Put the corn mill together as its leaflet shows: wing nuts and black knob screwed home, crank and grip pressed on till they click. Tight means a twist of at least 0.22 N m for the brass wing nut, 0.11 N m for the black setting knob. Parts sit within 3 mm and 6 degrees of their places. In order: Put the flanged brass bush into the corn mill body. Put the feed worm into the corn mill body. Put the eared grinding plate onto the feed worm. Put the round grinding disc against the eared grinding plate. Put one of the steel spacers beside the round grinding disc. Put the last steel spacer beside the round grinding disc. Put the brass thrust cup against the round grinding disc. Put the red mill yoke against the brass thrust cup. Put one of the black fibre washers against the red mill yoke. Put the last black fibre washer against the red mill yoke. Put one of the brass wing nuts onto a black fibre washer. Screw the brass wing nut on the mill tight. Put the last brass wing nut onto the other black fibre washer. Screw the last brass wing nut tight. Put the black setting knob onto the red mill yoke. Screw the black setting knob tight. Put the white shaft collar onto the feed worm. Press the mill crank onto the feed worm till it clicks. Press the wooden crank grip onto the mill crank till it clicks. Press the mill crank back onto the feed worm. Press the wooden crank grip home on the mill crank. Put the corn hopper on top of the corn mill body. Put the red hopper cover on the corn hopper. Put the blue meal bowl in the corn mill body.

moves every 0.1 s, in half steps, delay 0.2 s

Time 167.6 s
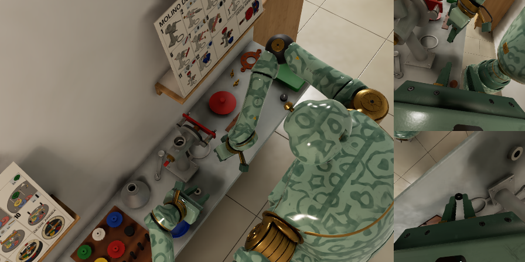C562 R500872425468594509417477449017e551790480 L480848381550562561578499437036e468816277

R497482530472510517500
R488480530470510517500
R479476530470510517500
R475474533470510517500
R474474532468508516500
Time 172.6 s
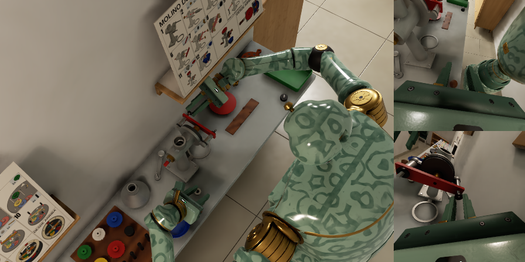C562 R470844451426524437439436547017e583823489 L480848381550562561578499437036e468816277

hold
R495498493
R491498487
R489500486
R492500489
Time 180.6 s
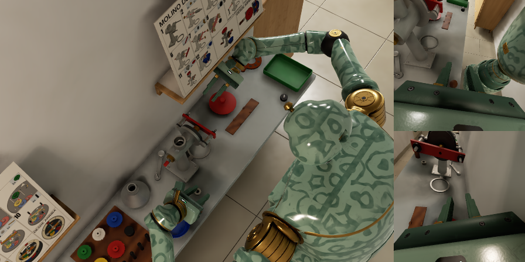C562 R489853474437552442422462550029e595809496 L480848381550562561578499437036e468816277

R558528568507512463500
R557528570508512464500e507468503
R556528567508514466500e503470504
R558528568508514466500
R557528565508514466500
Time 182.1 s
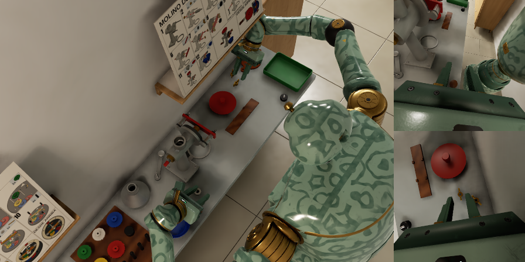C562 R515871506468587462424501565029e595800497 L480848381550562561578499437036e468816277

hold
hold
hold
hold
hold
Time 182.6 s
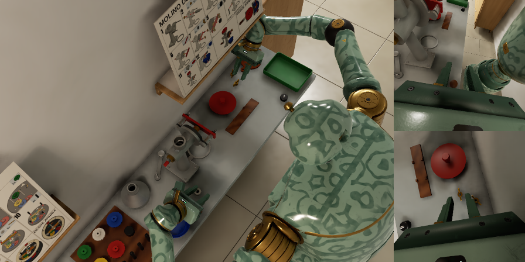C562 R515870506468587462424501565029e595800497 L480848381550562561578499437036e468816277

hold
R498510499
R497522496
R493530492
R490532489
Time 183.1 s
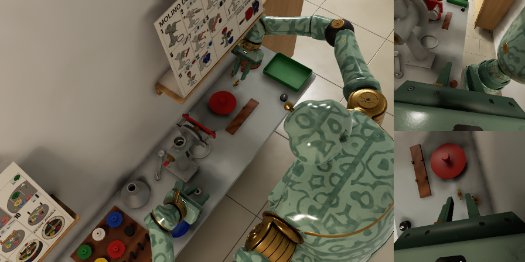C562 R515872506468587462424501565029e594802497 L480848381550562561578499437036e468816277

R492524489
R496512494
R497504496
hold
hold
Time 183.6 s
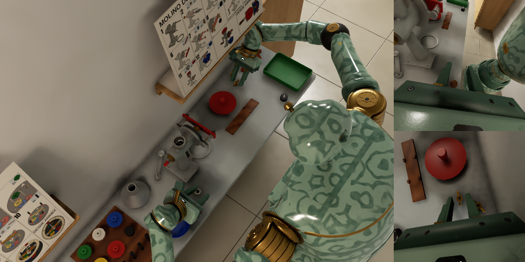C562 R513878504468587461424501565029e592804496 L480848381550562561578499437036e468816277

R502498501500500500471
hold
hold
hold
hold
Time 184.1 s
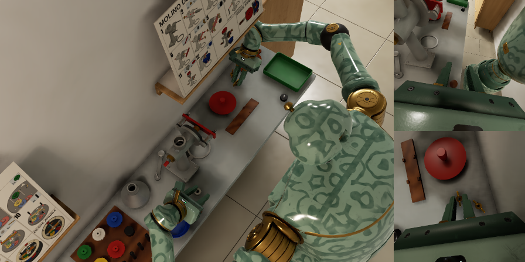C562 R513878504468587461424501565013e592805496 L480848381550562561578499437036e468816277

R501500498
hold
hold
hold
hold
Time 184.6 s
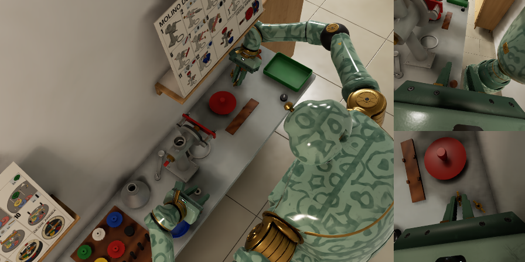C562 R513878504468587462424501565013e592805496 L480848381550562561578499437036e468816277

R500484500
R501470498500502500500
R499454493497504501500
R498446486492506503500
R495456473484514506500
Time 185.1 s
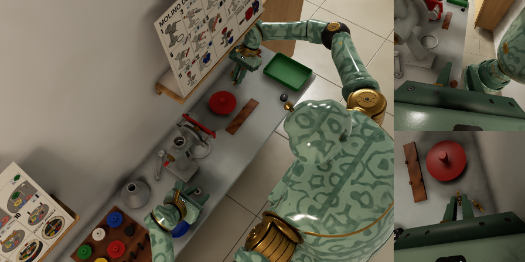C562 R513875504468587462424501566013e593803497 L480848382550562561578499437036e468816277

R491470463478520509500
R489478455474524512500
R489480455473526514500
R489480455472526513500
R490480455472524513500
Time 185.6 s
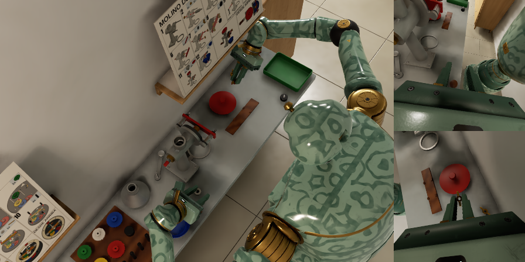C562 R511865496457578455435508575013e600802497 L480848381550562561578499437036e468816277

R490480455472522513500
R490480455471522510500
R489480455471522510500
R490480455470520512500
R490480455468518511500
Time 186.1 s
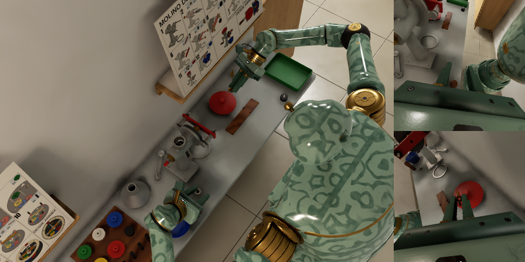C562 R508860483439560448451523584013e609806496 L480848381550562561578499437036e468816277

R490480455466518510500e519516493
R490480455466516510500e517518493
R493480454465516512500e516524490
R494480457465514512500
R494480457464512509500
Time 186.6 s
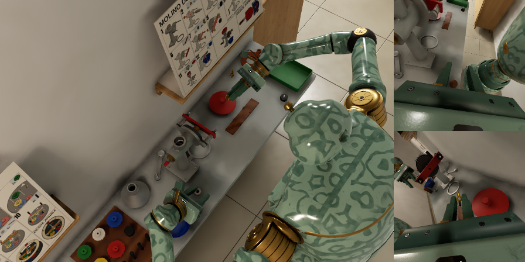C562 R505855471425538446464545582013e615811494 L480848381550562561578499437036e468816277

R491480458464510509500
R492478456463510511500
R494478457465508512500
R493480459463506511500
R494480457463506511500
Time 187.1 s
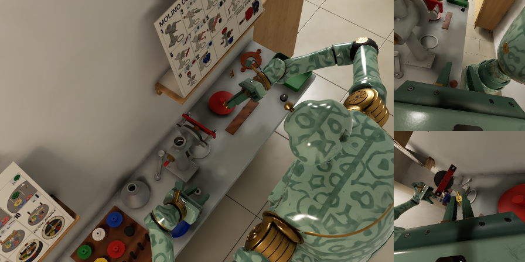C562 R503850460416513447467567567013e618820491 L480848381550562561578499437036e468816277

R493480459463506511500
R493480459463504511500
R493482459463504511500
R488484456471504510500
R481488456479502507500
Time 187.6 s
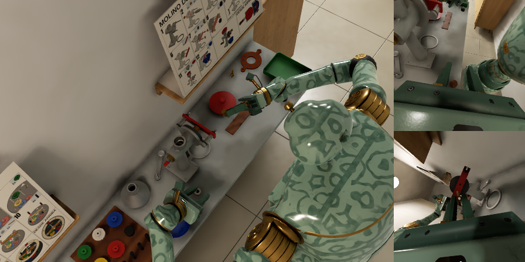C562 R501844448414487451463583543013e619834483 L480848381550562561578499437036e468816277

R480494464489502504500
R482498473
R488500483
R495500491
hold
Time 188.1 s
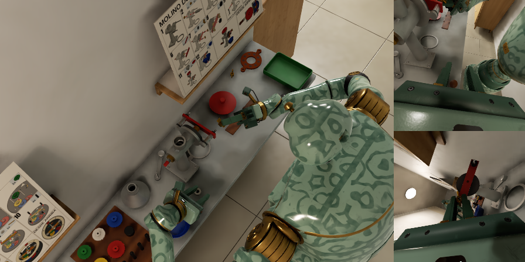C562 R496842438414474457460587530013e614846475 L480848381550562561578499437036e468816277

hold
hold
hold
hold
hold
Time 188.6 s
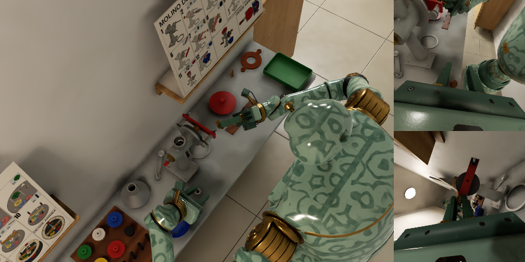C562 R496842437414475456460587530013e614846475 L480848381550562561578499437036e468816277

hold
hold
hold
hold
R497500496498498499500
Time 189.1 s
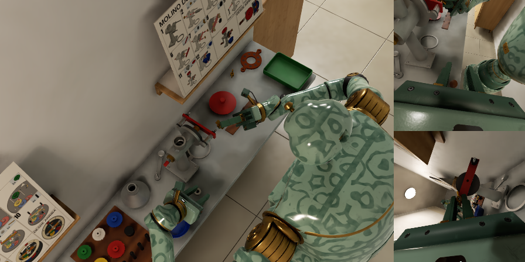C562 R496842437414475456460587530013e614846475 L480848381550562561578499437036e468816277

R495500493
R493500492499498502500
R494500490
R494498490
R495498491
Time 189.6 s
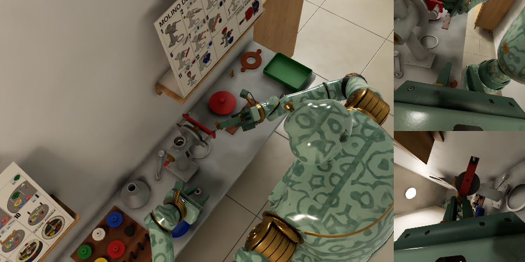C562 R495842436414474455459587528013e612847475 L480848381550562561578499437036e468816277

R496500494
R496500494
hold
hold
hold
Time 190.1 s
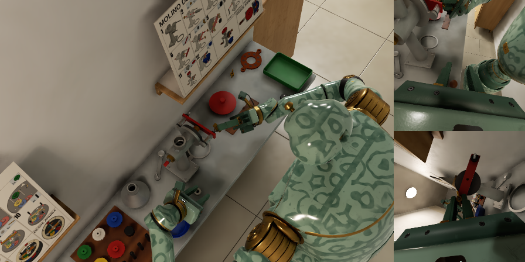C562 R493842434414474455459587528013e611848474 L480848381550562561578499437036e468816277

hold
R495498496
R493498492
R493500492
R495500493
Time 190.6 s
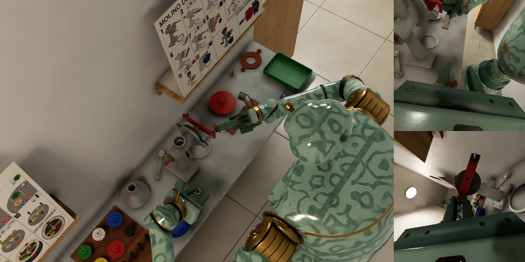C562 R493842434414474455459587528013e611848474 L480848381550562561578499437036e468816277

hold
hold
hold
hold
hold
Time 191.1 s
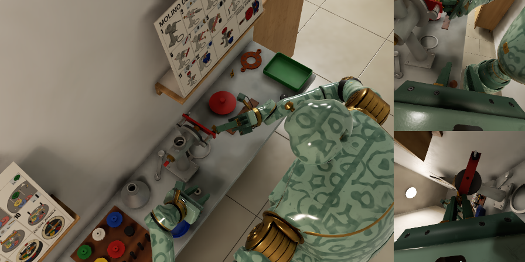C562 R493842433414474455459587528013e610849473 L481848382550562561578499437036e468816277

R498500499
hold
R499500502500500500531
hold
hold
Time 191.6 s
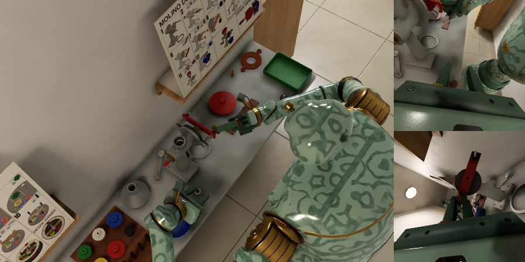C562 R493842433414474455459587528013e610849473 L480848381550562561578499437036e468816277

hold
R501498498502500501500
R501498498513500504500
R501498498526500510500
R500498500533498514500
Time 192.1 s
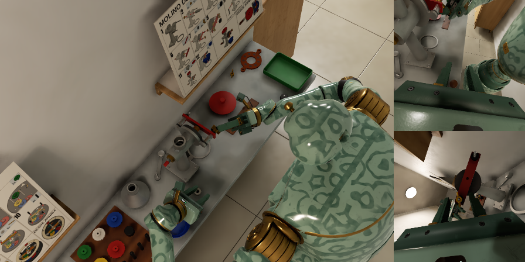C562 R492842433415474455458586530044e610848474 L480848381550562561578499437036e468816277

R501500498535498515500
R501500498535498515500
R501498498533498514500
R500498500533498514500e490480522
R500500500535498515500
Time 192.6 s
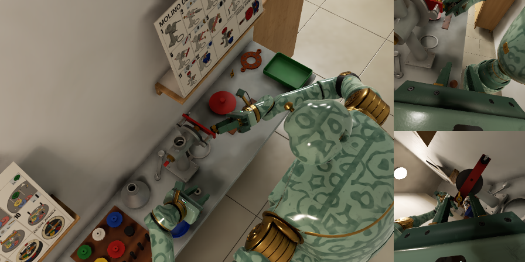C562 R492842432418478447447567553044e607845478 L480848381550562561578499437036e468816277

R499500497534498516500
R501498498532496516500
R501498498532496517500
R500500500533496518500
R501498498532496517500
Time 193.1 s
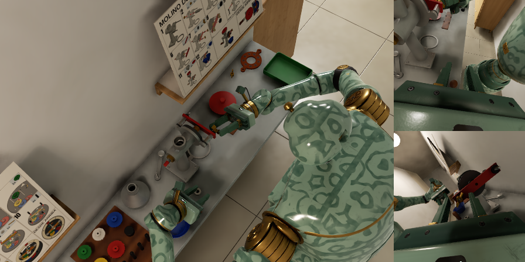C562 R492842432423484439438539568044e605841481 L480848381550562561578499437036e468816277

R502498501532496517500
R502500501531494519500
R500500500531494519500
R501498498530494521500
R503498499530494521500
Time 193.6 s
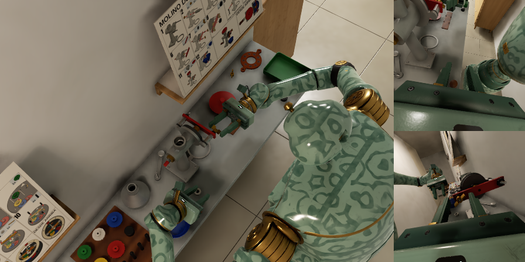C562 R492842432427489432431509572044e603838483 L480848381550562561578499437036e468816277

R502500501530494521500
R500500500530492521500
R501500498529492523500
R501498498527492522500e488488507
R502498501525492521500
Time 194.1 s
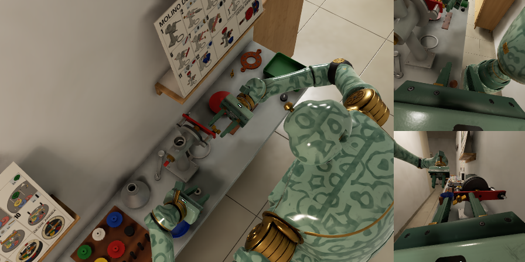C562 R492842432434495425429472564044e600837484 L480848381550562561578499437036e468816277

R502500501523494518500
R500500500514496511500
R500498500508498506500
hold
hold
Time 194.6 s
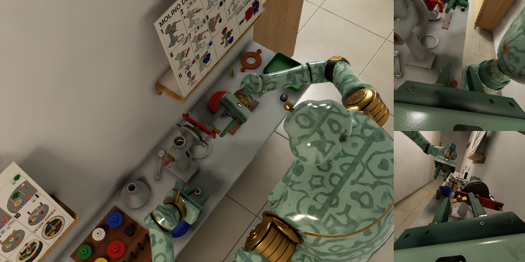C562 R492842432439499421432450553044e598835485 L480848381550562561578499437036e468816277

hold
hold
hold
hold
hold
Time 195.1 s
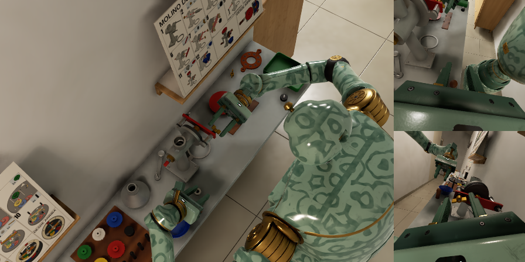C562 R492842433439500421432449553044e598835486 L480848381550562561578499437036e468816277

hold
R499502497
R497502496500498500460
R499500497500498500460
R501500498500500500464
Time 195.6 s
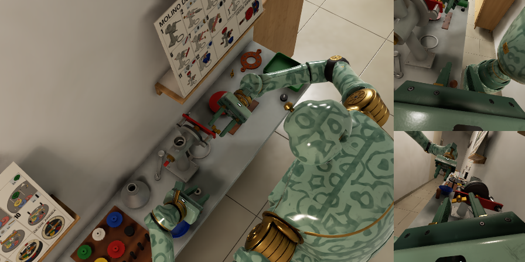C562 R492842432439500421432449553044e598835485 L480848381550562561578499437036e468816277

hold
hold
hold
R499500497496500494500
R499498497475500468500
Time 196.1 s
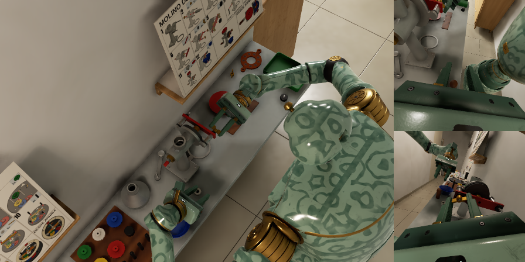C562 R492842432439500421432449552033e597835485 L480848381550562561578499437036e468816277

R499498497452500439500
R499498497441498425500
R499498497438498421500e490470515
R499498497440500422500
R499498497440498422500
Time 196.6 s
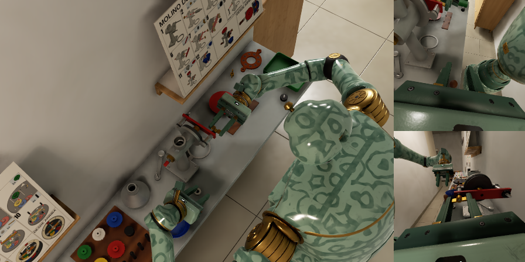C562 R492843432439500420421504561033e596830488 L480848382550562561578499437036e468816277

R499498497439498424500
R497498496440500422500
R497498496438498421500e487470514
R497498496438498421500
R497498496439500424500
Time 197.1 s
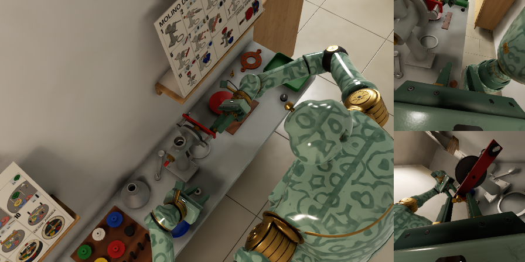C562 R492843432439500421449576539033e595825490 L481848381550562561578499437036e468816277

R497498496439500424500
R497498496438498421500
R497498496438498421500e480468508
R495498496440498422500
R495498496443498428511
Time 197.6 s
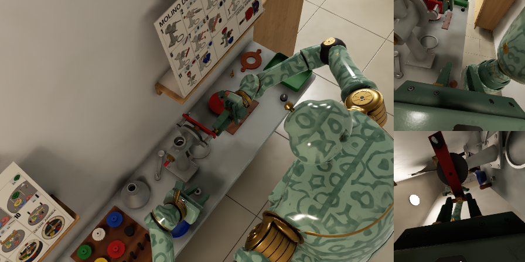C562 R492843432439500421518597486033e592818493 L480848381550562561578499437036e468816277

R497498496464500454500
R499498497491500487500
R502498501522500528500
R502500501548500561500
R502500501559500575500e512524494
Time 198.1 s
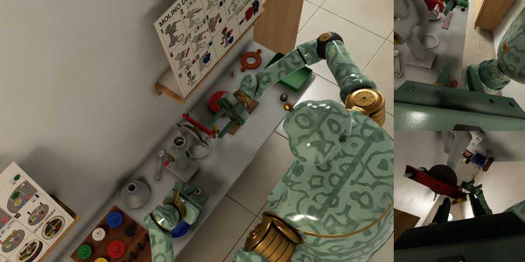C562 R492842432439500421558568456044e589814494 L480848381550562561578499437036e468816277

R502500501562500579500
R502500501562500579500
R502500501560502578500
R500500500560502578500
R501500498560500578500e509522491
